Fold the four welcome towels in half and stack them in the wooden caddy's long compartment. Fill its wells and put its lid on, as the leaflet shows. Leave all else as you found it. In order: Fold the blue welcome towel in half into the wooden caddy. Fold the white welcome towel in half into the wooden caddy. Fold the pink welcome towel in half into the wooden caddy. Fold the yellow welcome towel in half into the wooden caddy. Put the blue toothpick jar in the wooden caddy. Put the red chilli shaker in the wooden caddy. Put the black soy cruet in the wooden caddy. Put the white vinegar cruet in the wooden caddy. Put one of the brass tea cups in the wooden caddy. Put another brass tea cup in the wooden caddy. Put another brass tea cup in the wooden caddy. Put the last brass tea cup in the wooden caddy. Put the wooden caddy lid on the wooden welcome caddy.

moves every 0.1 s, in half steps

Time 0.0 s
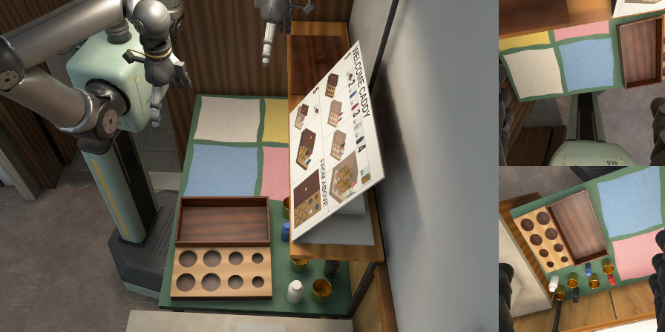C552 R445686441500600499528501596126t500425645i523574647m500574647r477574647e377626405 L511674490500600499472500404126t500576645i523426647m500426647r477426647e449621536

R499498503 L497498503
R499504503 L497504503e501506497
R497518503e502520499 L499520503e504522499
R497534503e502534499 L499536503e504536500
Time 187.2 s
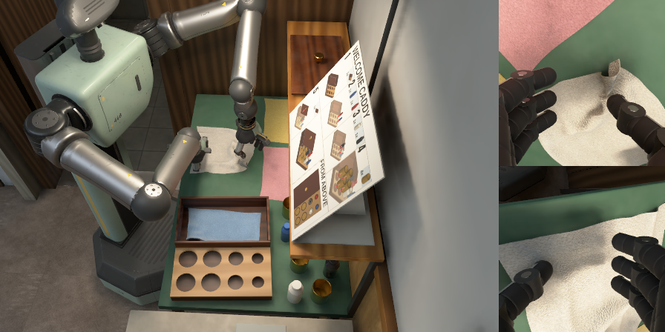C552 R446809502502586550504450586055t500463645i523536646m500536647r477535647e432726395 L495797501505599511429511430047t500533645i523468647m500468647r477469646e494684553

L496502489497504503500
L496502489498506501500
L496502489498506501500
L496500489496506501500
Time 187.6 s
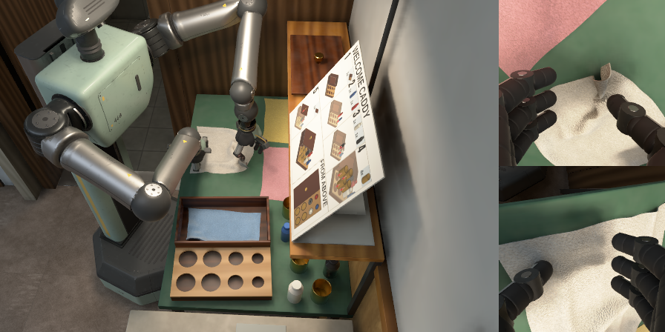C552 R446809502502586550504450586055t500463645i523536646m500536647r477535647e432726395 L495798498504600509426509433047t500533645i523468647m500468647r477469646e495685552

L496500491496506501500
L496502491496504501500
L496504491496506501500
L496504491496508501500
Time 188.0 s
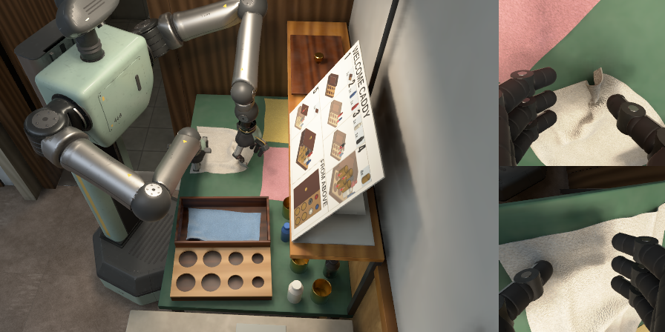C552 R446809502502586550504450586055t500463645i523536646m500536647r477535647e432726395 L495799496503600506423506437047t500533645i523468647m500468647r477469646e495686553

L495504491496508501500
L495504491496506501500
L496506491496506501500
L496506491496508501500
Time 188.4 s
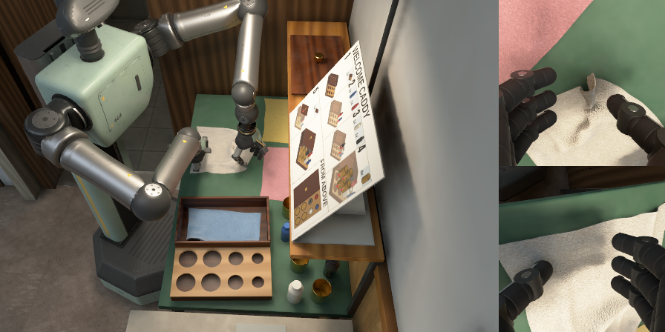C552 R446809502502586550504450586055t500463645i523536646m500536647r477535647e432726395 L494800494502600503420503441047t500533645i523468647m500468647r477469646e495687553

L495506493497508503500
L497508497
L497508499498502501500e504520500
L497508497498504501500e506524504
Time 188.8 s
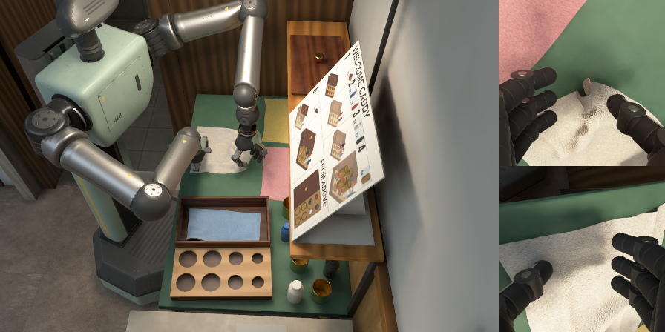C552 R446809502502586550504450586055t500463645i523536646m500536647r477535647e432726395 L494802493501600502418501443047t500533645i523468647m500468647r477469646e496689553

L497510499e505520502
L499510498497502499500e504516505
L497510499e503512503
L497510499500500500500e503510497
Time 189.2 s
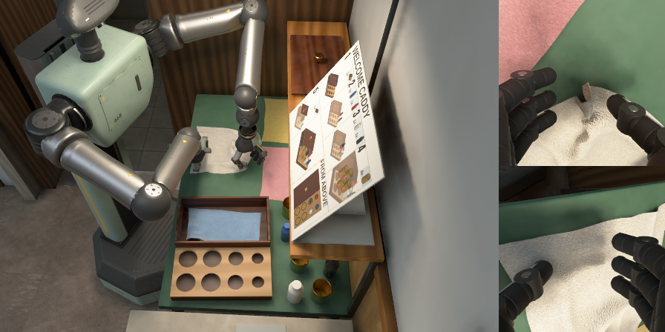C552 R446809502502587550504450586055t500463645i523536646m500536647r477535647e432726395 L494805493501600500417501445047t500533645i523468647m500468647r477469646e497693554

L497510499
L497510499
L497510499
L498508501
